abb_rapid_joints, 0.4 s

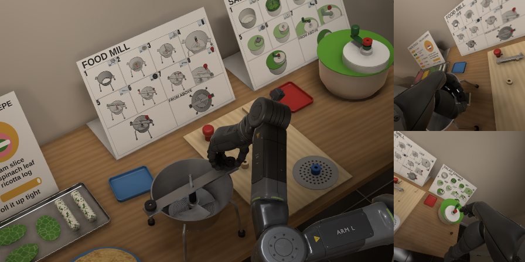R joints 138 14 -70 82 -91 111 -112, 436 -9 443, 0 0 -100, 100 0 0, 96, tips 15 -12 123, 21 106 124, 4 106 125, -13 107 122, -28 104 102. L joints 151 88 -121 116 67 -94 63, 422 487 186, -1 0 -100, -76 -65 1, 21, tips 15 -29 124, 21 -66 125, 3 -63 125, -12 -59 122, -28 -61 110. Torso joints 195. Base. Camera -566 945 1350, 67 -26 -70, -41 -91 -6
T_ROB_R: MoveAbsJ [137.8,13.7,-69.8,81.5,-90.7,110.9,-111.9], vmax, fine, tool0;
T_ROB_R: g_MoveTo 96.0;
T_ROB_R: Set_thumb [15.0,-12.0,123.1];
T_ROB_R: Set_index [21.1,105.6,124.2];
T_ROB_R: Set_middle [4.0,106.2,125.3];
T_ROB_R: Set_ring [-12.5,106.7,121.6];
T_ROB_R: Set_little [-28.2,104.4,102.2];
T_ROB_L: MoveAbsJ [151.4,88.5,-121.3,116.2,66.9,-93.7,62.6], vmax, fine, tool0;
T_ROB_L: g_MoveTo 20.7;
T_ROB_L: Set_thumb [14.8,-28.7,124.0];
T_ROB_L: Set_index [20.6,-65.7,125.4];
T_ROB_L: Set_middle [3.4,-63.2,124.8];
T_ROB_L: Set_ring [-12.0,-59.0,121.7];
T_ROB_L: Set_little [-27.9,-60.8,109.6];
Set_torso [195.0];
Set_base [0.0,0.0,0.0];

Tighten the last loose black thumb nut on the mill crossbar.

T_ROB_R: MoveAbsJ [137.7,13.8,-69.8,81.7,-90.7,110.9,-111.9], vmax, fine, tool0;
T_ROB_L: MoveAbsJ [149.3,95.2,-115.6,105.3,90.9,-78.8,2.6], vmax, fine, tool0;
T_ROB_L: g_MoveTo 5.8;
T_ROB_L: Set_thumb [15.4,-39.8,120.9];
T_ROB_L: Set_index [20.3,-58.2,123.3];
T_ROB_L: Set_middle [3.7,-60.3,123.8];
T_ROB_L: Set_ring [-12.1,-58.9,121.7];
T_ROB_L: Set_little [-27.8,-60.7,109.6];
Set_base [-0.1,0.0,0.0];
